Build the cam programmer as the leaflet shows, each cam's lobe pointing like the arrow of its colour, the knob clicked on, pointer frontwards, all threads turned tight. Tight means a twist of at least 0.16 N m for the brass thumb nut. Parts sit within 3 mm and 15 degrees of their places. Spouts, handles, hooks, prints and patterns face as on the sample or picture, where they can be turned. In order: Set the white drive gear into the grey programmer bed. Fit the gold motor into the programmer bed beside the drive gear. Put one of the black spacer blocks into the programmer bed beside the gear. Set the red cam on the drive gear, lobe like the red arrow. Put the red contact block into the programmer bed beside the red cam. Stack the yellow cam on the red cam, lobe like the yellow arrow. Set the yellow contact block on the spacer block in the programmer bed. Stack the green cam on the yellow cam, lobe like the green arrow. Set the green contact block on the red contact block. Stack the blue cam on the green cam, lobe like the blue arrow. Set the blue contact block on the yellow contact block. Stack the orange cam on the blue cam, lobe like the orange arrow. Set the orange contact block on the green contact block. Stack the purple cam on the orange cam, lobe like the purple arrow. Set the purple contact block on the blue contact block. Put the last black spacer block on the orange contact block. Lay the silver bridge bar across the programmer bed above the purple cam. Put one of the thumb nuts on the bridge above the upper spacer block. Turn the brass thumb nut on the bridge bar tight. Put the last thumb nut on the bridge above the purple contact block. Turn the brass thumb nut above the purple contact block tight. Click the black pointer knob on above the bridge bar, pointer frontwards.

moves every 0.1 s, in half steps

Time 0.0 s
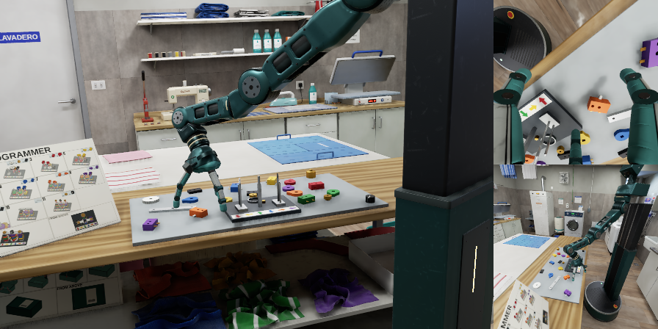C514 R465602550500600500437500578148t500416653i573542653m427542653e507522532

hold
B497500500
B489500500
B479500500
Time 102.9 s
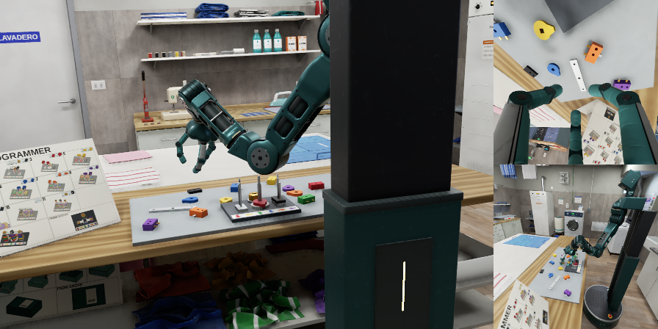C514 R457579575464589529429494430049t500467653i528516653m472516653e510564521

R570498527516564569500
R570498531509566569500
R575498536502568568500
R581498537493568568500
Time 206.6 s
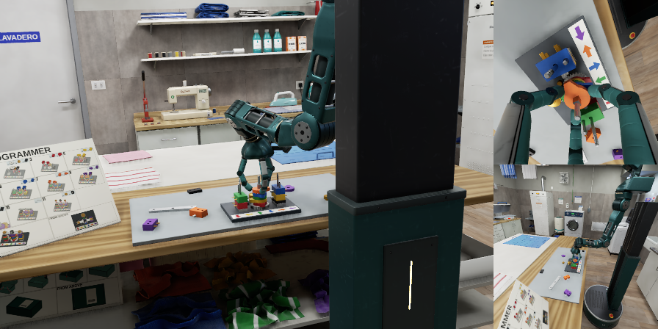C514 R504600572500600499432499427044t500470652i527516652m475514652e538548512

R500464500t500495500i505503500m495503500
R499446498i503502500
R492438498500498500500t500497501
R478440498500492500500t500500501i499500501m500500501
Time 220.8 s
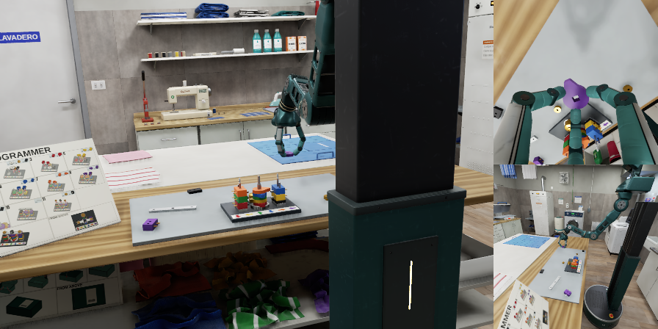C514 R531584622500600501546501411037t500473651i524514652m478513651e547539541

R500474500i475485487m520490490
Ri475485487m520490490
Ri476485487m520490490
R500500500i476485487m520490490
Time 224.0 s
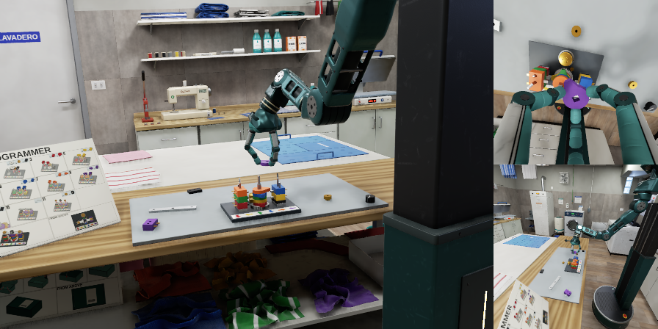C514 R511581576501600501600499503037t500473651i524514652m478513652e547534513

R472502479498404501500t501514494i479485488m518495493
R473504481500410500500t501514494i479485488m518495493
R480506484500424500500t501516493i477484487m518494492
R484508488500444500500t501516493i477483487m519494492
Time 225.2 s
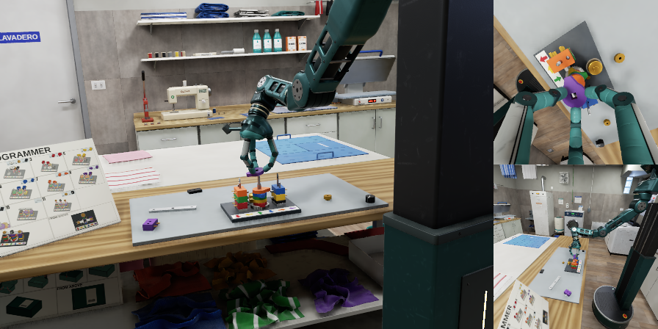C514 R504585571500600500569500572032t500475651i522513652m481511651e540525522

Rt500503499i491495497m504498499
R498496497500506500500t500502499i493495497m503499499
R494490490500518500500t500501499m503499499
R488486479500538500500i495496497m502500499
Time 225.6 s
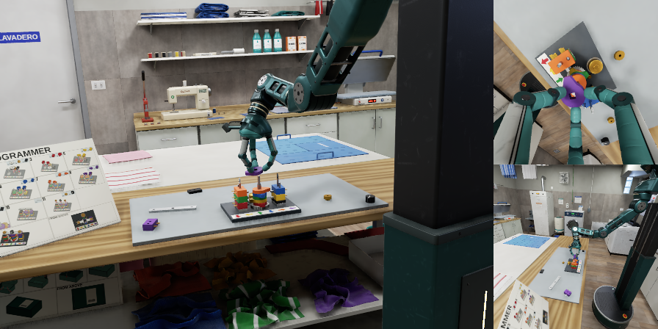C514 R503584570500600500576500565032t500474651i520512651m480512651e540526520

R483486466500558500500t500501500i498498499m500501500
R477488455501574502500t500503499i496497498m503499499
R473490448501584502500t500507497i493495497m507497497
R474490450498584501500t500508497i492494497m508496497
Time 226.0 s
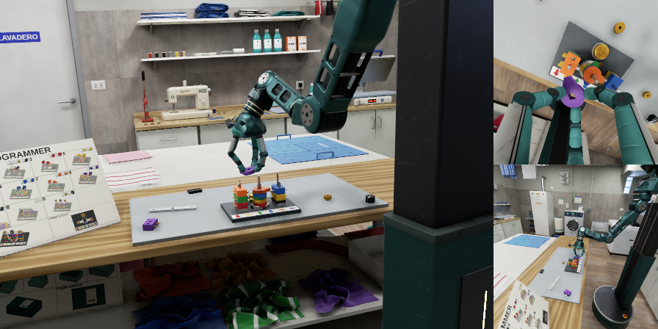C514 R498581560500600500599500513032t500473651i519511651m480511651e543538506

R474490455498580501500t500509497i491494497m509496497
R478494464501564502500i491494496
R484496475501546502500i492494496m507496497
R491498484500526500500t500507497i494495497m505497498
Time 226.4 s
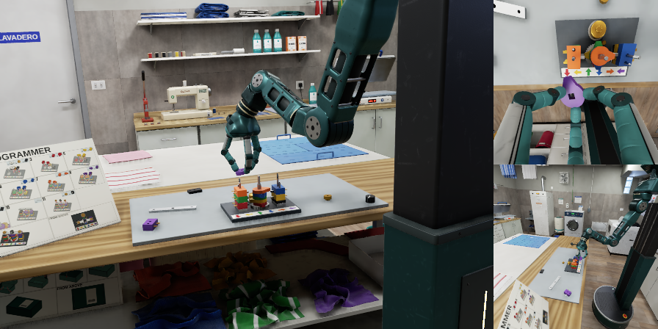C514 R494580553500600500595501470031t500473652i519511651m481511651e544543494

R497498495500510500500t500506498i496495498m504497499
Rt500505498i497496498m502498499
Ri498496499m502498499
R502500499t500504498i498496499m501498499
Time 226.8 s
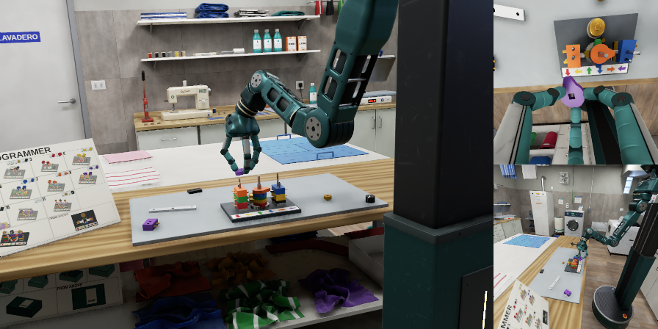C514 R494580553500600500595501468032t500473652i520511651m480512652e544544494

Rt500504499i498497500m501498500 B500500498
Ri498496499m501498500 B501500492
R500500500t500505498i497495498m502497499 B502500482
Rt500504498i498496498m501498499 B503500472
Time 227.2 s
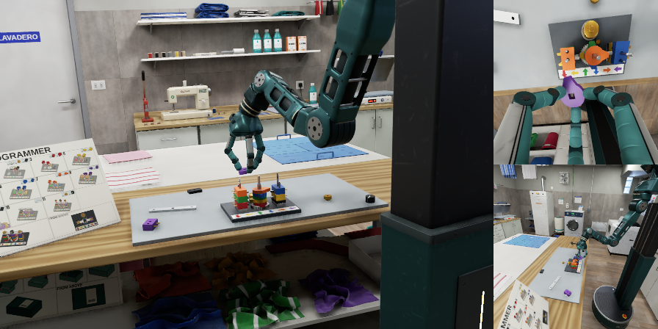C514 R497580556500600501594500465032t500473652i520511651m480512652e545544494

R502500503t500503499i500497499m500499500 B504500463
Rt500502500i500498500m499499500 B506500455
Rt500505499i498496499m502497499 B507500448
Rt500505498i497496499m502497499 B507500441
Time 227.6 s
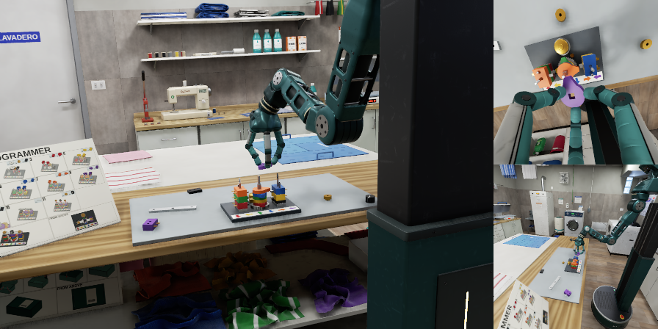C514 R513580568500600501588500452032t500473652i520512651m479512652e550544500

Ri498496499m502497499 B508500435
R503500501t500503499i499497500m500498500 B509499430
R503500501500502500500t500502500i500498500m500499500 B509499425
Ri500498500m500499500 B509499422
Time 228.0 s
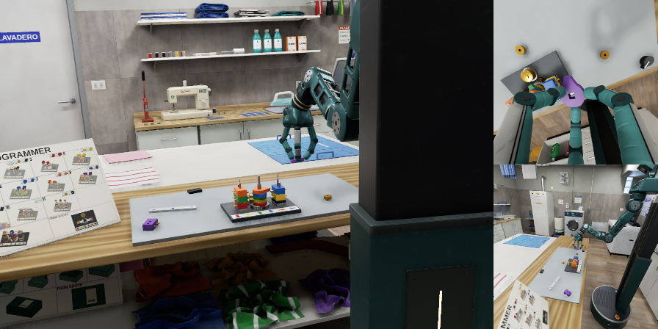C514 R540580581500600501575500433033t500473652i520512652m479512652e561544506

Rt500501500i500499500m500499500 B510499420
Ri500499500m499500500 B510499419
Ri500499500m499500500 B510499419
Ri501499500 B510499420
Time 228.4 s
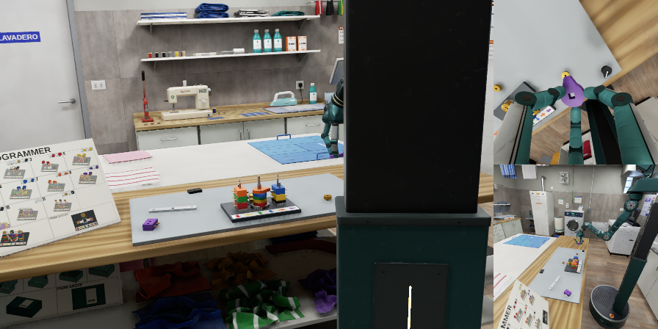C514 R572580588500600501556500417034t500473652i520512652m479512652e575544511

Rm501500500 B509499422
Rt500500499 B509499426
Rt500499500i502501500m498501500 B508499431
B508499436
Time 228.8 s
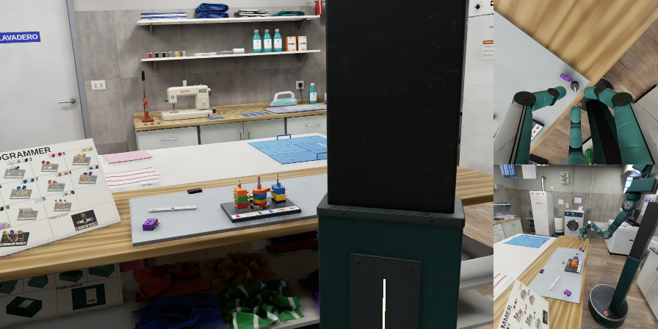C514 R603580588500600500536500407035t500473652i521512652m478513652e588544512

B507499442
B507499449
R498500501t500501500 B505500456
B504500465
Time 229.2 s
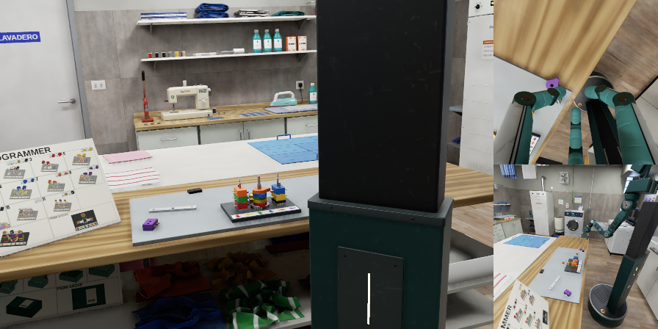C514 R623580584500600500522500402036t500473652i522513652m477513652e597544511

R497500499 B503500474
B502500483
R497500499500498500500 B501500491
hold
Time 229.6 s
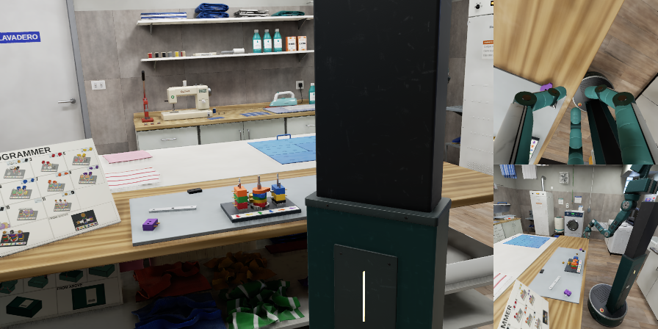C514 R628580582500600501518501402036t500474652i522513652m477513652e600544510

R498500501
hold
hold
R483500498500490500500
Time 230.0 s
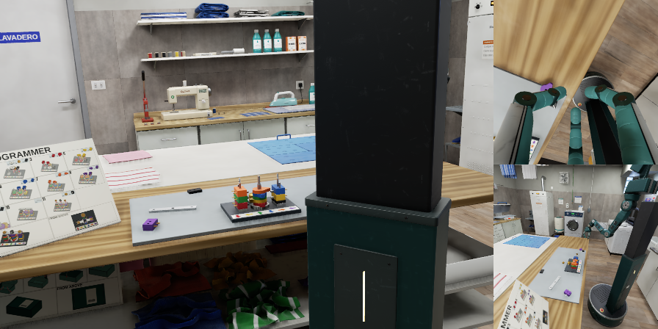C514 R627580582500600501519501402036t500474652i522513652m477513652e600544510

R461500497500478500500
R433500494500464500500
R409502494500452500500
R395502493501442502500
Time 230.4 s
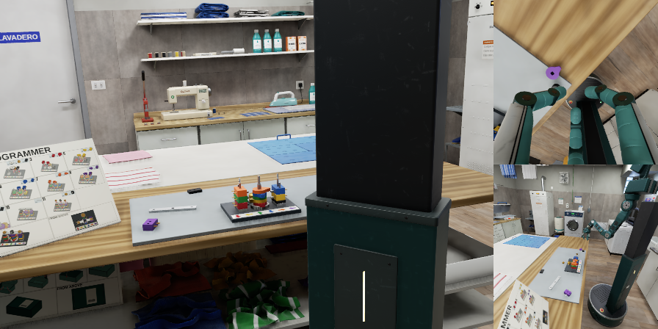C514 R611580581500600501548501412036t500474652i522513652m477513652e596545508

R387502490501436502500
R384502490501432502500
R384502490499432503500
R383500492499432503500
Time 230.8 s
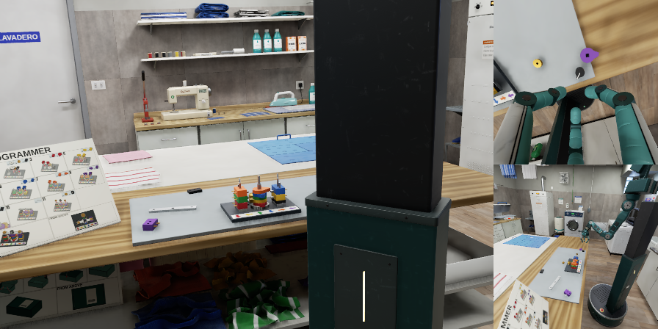C514 R585580578499600501585501447036t500474652i522513652m477513652e590546507

R384500494499430503500
R383502492499430503500
R383502492499432503500
R383500492499432503500
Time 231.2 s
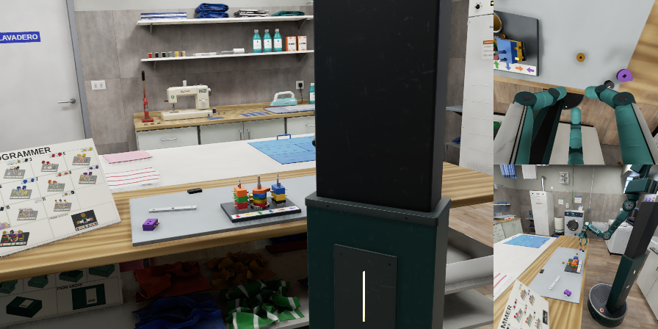C514 R559581577498600500600502498036t500474652i522513652m477513652e583545513

R385502491499432503500
R385502491502432503500
R385500491505434504500
R384500490513436507500
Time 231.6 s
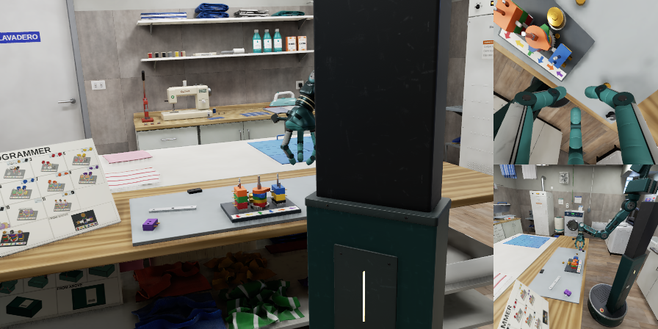C514 R534581574496600501588503548036t500474652i522513652m477513652e572540520

R386502489518438511500
R391502490515442510500
R402504493507448505500
R423508498497460495500
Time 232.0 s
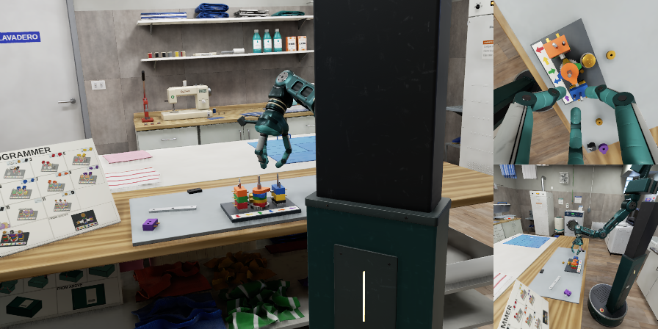C514 R511582572490599506560501580036t500474652i522513652m477513652e560535524

R447512500487474489500
R473510501485486490500
R491508500488496491500
R499506498
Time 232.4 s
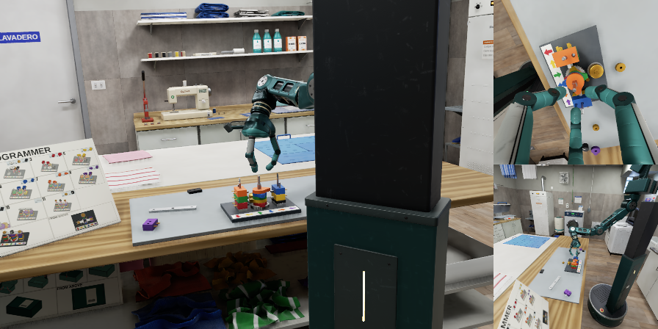C514 R505584572498600496553504585036t500474652i522513652m477513652e551525532

R503506498
R503504498500500500500
hold
hold
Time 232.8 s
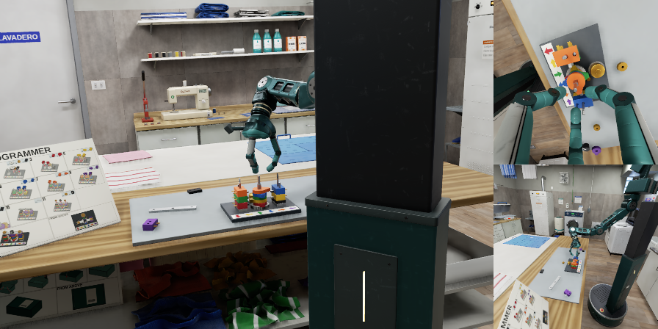C514 R506585572498600496553504585036t500474652i522513652m477513652e551525533

R512496505507504505500t500496500i504502500m497502500
R530492504513510511500t500491500i508505500m492504500
R556492505514520513500
R579494513515528510500
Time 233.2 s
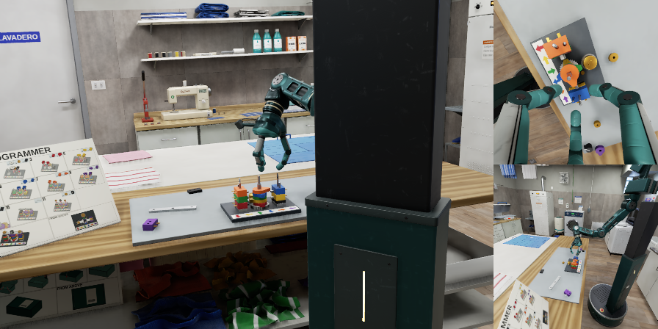C514 R514583574491599506562501579052t500466652i529517652m470517652e558533527

R595500518508534507500
R603506520500538500500
R606514525490542494500
R604520526481542490500
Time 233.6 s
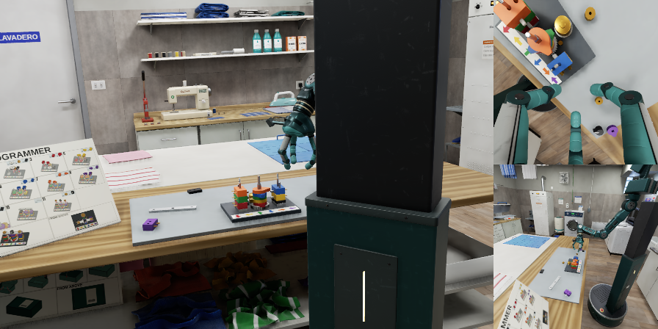C514 R537585579493600506582502557054t500465652i530518652m469518652e571539522

R603524524482542492500
R602528523489542492500
R603532520495542496500
R603534520499542498500
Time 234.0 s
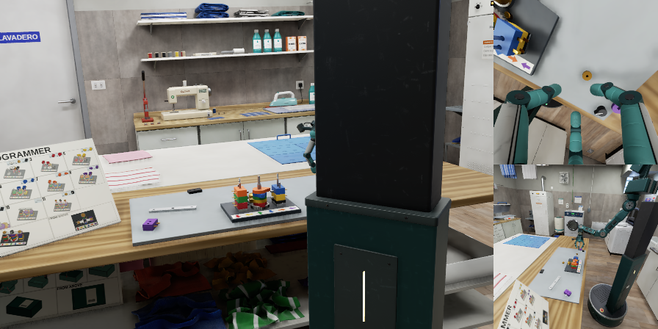C514 R560592584498600499596503528054t500465652i530518652m469518652e580539523

R603534520501542497500
R602534523501540497500
R601534524501540497500
R598534523503540496500
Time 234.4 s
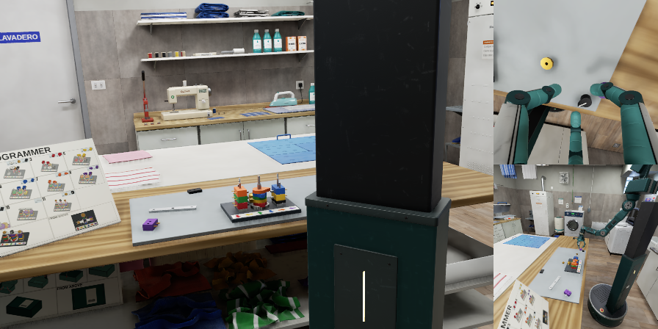C514 R582600589499600499600501496054t500465652i530518652m469518652e589539523

R591532520501536497500
R580530515501530497500
R555524513501520497500
R532520507502512499500
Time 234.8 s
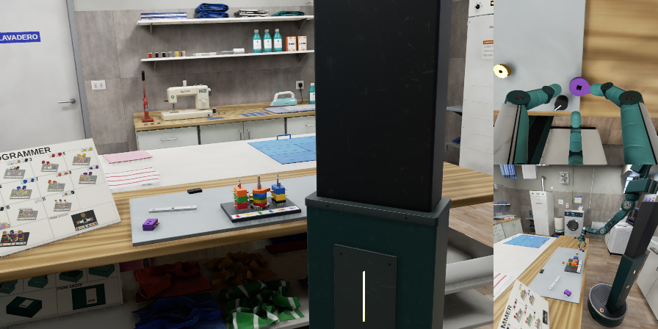C514 R597606592500600499597500477054t500465652i530518652m469518652e596537525

R514512504502506499500
R503504501
hold
hold
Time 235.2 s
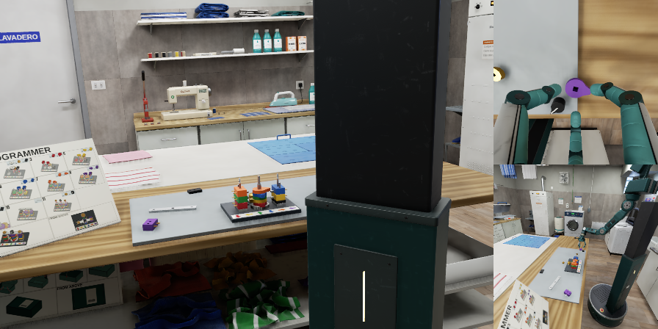C514 R598607592500600500597500475054t500465652i530518652m469518652e597537525

R497516499
R496532497
R497536499
R500532500t500502500i498499500m502499500
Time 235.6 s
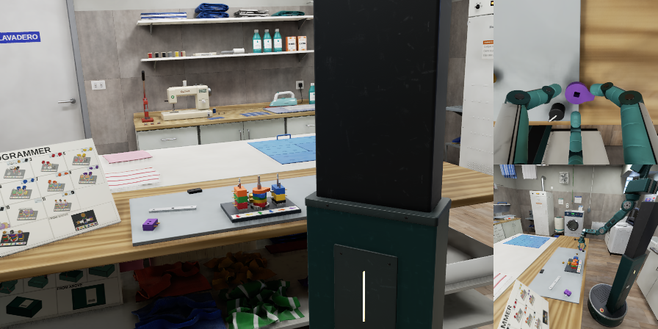C514 R598613592500600500597500475054t500465652i530518652m469518652e597536526

R500524500t500504500i496498500m504498500
R500514500
R500506500t500504500i496498500m504498500
R500504500t500504500i496498500m504498500
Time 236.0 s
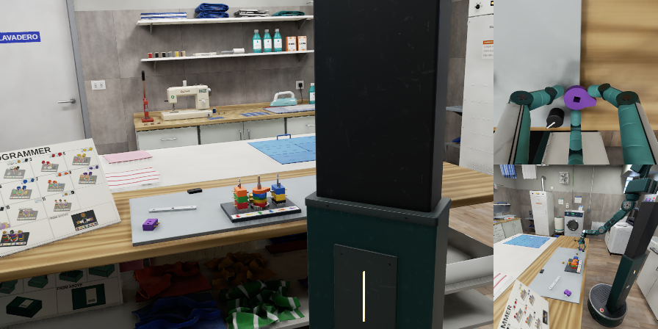C514 R598616592500600500597500475045t500470652i526515652m473516652e597535528

Rt500504500m504498500
Ri497498500
Rt500506498i491495497m510494497
Rt500515494i480489490m521488490
R501500502t500520491i475485486m527484486
